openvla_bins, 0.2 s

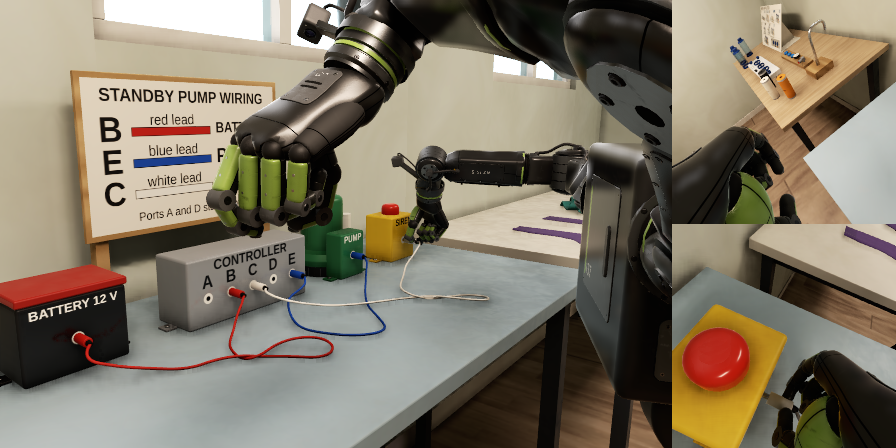R 183 52 1364, -43 89 15, 61 16 77, 0, tips 16 38 105, 18 61 107, 7 45 63, -10 43 56, -22 41 51. L -48 12 447, -9 95 29, 77 -12 63, 12, tips 17 -27 106, 18 -66 108, 7 -43 74, -10 -40 66, -21 -39 59. Base. Camera 352, 0 -98 -19

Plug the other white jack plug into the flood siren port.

124 128 131 128 128 128 0 128 128 128 128 128 128 128 128 128 128 128 128 128 128 128 128 128 128 128 128 128 33 128 128 128 128 128 128 128 128 128 128 128 128 128 128 128 128 128 128
